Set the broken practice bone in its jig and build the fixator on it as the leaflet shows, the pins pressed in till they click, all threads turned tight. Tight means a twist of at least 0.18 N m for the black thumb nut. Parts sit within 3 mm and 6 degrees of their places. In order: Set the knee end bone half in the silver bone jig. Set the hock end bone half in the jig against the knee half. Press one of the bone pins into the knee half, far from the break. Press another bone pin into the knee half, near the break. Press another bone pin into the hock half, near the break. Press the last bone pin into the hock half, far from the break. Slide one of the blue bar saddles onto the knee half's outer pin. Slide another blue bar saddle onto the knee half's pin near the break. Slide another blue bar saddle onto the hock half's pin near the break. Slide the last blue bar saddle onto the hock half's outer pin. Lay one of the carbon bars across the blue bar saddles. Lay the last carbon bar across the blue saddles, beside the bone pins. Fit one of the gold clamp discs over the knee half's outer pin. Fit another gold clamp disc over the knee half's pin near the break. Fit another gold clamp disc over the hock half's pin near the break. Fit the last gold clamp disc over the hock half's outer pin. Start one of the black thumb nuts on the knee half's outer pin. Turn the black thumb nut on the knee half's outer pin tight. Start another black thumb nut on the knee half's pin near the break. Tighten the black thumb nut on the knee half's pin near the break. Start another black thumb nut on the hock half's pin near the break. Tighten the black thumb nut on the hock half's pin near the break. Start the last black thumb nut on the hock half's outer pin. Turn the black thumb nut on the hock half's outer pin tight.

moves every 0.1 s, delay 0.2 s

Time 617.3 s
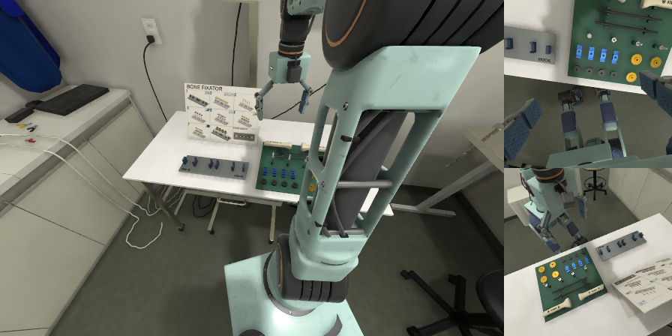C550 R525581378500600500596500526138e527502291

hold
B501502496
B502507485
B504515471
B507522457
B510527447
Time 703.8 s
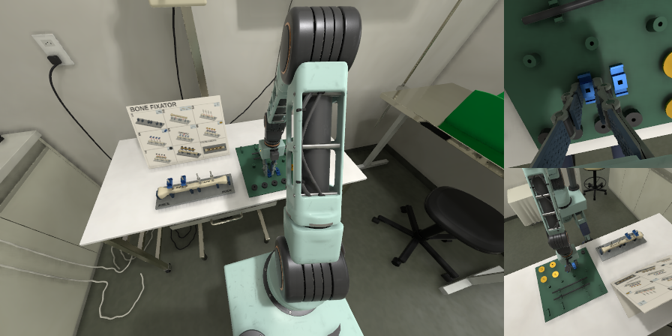C550 R521657379501600500597499525018e524519323

R496461499
R490456497
R478458494
R467466491
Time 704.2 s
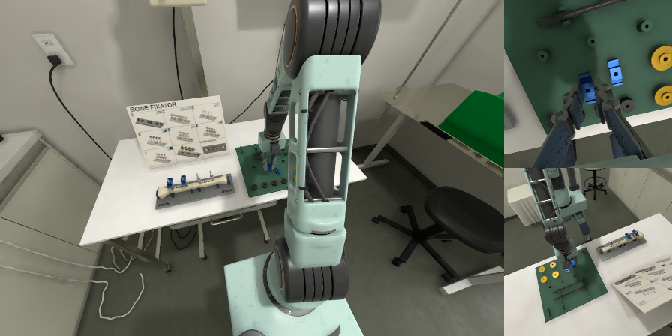C550 R519642378501600500597499526018e524512314

R459479489
R454487487
R452492486
R452494486
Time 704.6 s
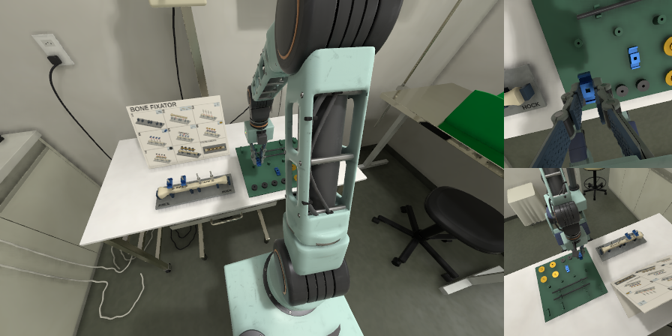C550 R502631373501600500597499526018e518508305

R452494487
R452494487
R451494486
R451494486
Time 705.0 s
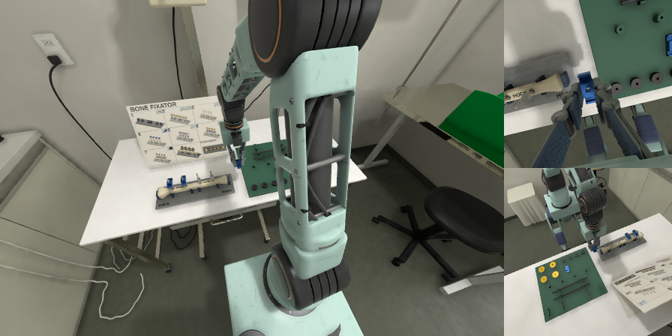C550 R481628367501600500597499526018e512508303

R452494486
R452494487
R453494487
R456495488
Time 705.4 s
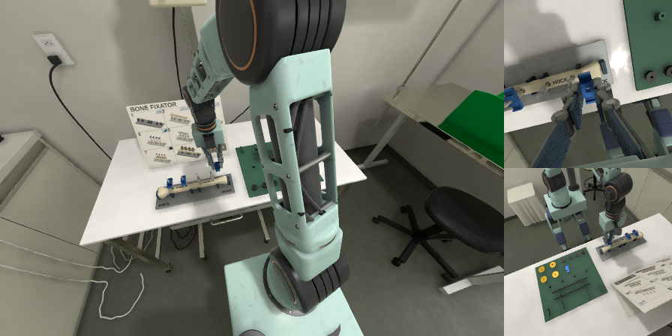C550 R460625361501600500597499525018e505509302

R466501490
R478506494
R490508497
R497506499
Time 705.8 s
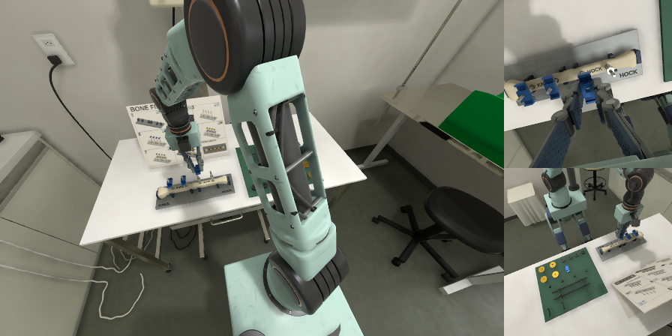C550 R445625356501600500597499526018e498512303

hold
hold
hold
R500501500
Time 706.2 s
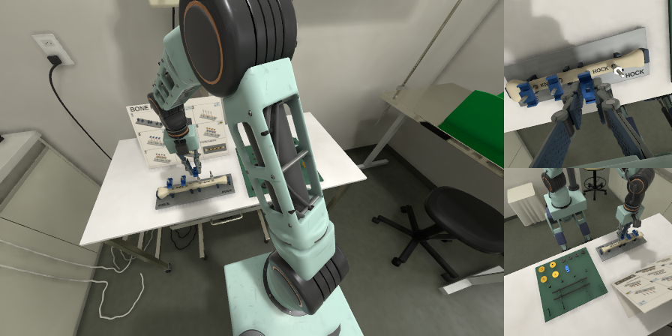C550 R444627356501600500597499526018e498512304

R500504500
R500505499
R500505499
R500505500
R500506501
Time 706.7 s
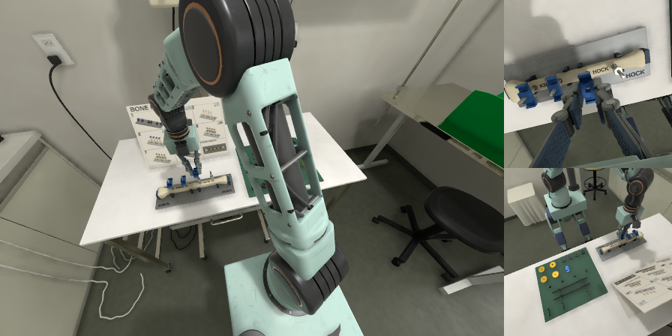C550 R444629356501600500597499526018e497513304

R500506500
R500506500
R500506500
R500506500
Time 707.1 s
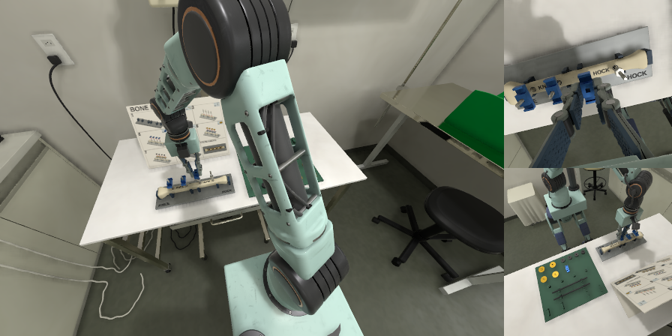C550 R444631356501600500597499526018e496514305

R500505500501500501500
R500505500
R500505500500500500500
R500506500
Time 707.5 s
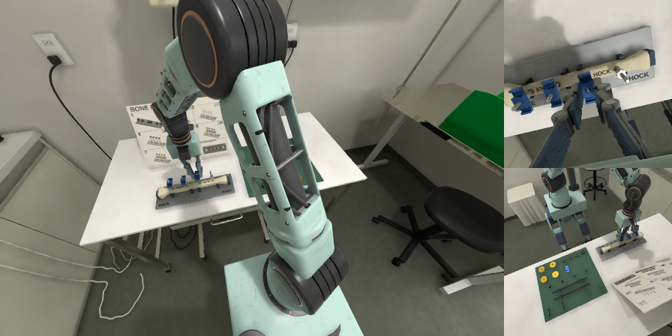C550 R444634356500600500597500526018e496514306

R500506500
R500505500
R500505500
R500504499
